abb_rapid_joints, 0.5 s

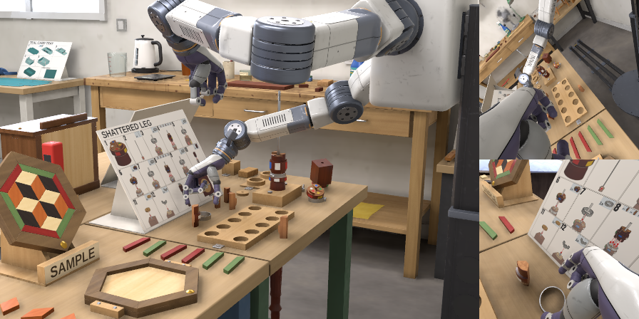R joints 44 11 -50 43 79 -43 -19, 635 -24 36, -23 39 -89, 87 50 0, 43, tips 15 7 124, 15 87 125, 6 43 74, -9 40 66, -21 39 60. L joints 50 82 -42 111 -59 83 116, 400 330 370, 0 0 -100, 3 100 0, 23, tips 16 -21 107, 17 -73 108, 6 -44 74, -10 -40 66, -21 -39 59. Torso joints 818. Base. Camera -315 1530 587, 46 -86 -23, -88 -47 0
T_ROB_R: MoveAbsJ [43.9,10.7,-50.0,43.4,78.9,-42.9,-19.2], vmax, fine, tool0;
T_ROB_R: g_MoveTo 43.3;
T_ROB_R: Set_thumb [14.5,6.7,124.3];
T_ROB_R: Set_index [14.7,86.7,125.4];
T_ROB_R: Set_middle [6.2,43.3,74.0];
T_ROB_R: Set_ring [-9.5,39.6,65.6];
T_ROB_R: Set_little [-21.3,39.0,59.5];
T_ROB_L: MoveAbsJ [49.8,81.6,-41.8,111.1,-58.9,83.1,116.2], vmax, fine, tool0;
T_ROB_L: g_MoveTo 22.7;
T_ROB_L: Set_thumb [16.2,-20.8,106.7];
T_ROB_L: Set_index [16.8,-73.3,107.5];
T_ROB_L: Set_middle [6.0,-43.7,74.4];
T_ROB_L: Set_ring [-10.0,-40.3,65.8];
T_ROB_L: Set_little [-21.2,-39.0,59.3];
Set_torso [817.7];
Set_base [0.0,0.0,0.0];

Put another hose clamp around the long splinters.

T_ROB_R: MoveAbsJ [43.5,8.3,-48.4,37.7,81.0,-41.8,-25.3], vmax, fine, tool0;
T_ROB_R: g_MoveTo 34.9;
T_ROB_R: Set_thumb [14.7,13.7,124.3];
T_ROB_R: Set_index [14.9,78.8,125.4];
T_ROB_R: Set_middle [6.2,43.3,72.8];
T_ROB_R: Set_ring [-9.5,40.0,65.2];
T_ROB_R: Set_little [-21.3,39.1,58.3];
T_ROB_L: g_MoveTo 22.6;
T_ROB_L: Set_thumb [16.6,-20.4,105.8];
T_ROB_L: Set_index [16.8,-73.2,107.5];
T_ROB_L: Set_middle [6.6,-43.9,73.9];
T_ROB_L: Set_ring [-10.1,-40.2,65.6];
T_ROB_L: Set_little [-20.9,-39.0,59.3];
Set_base [0.0,0.1,0.0];
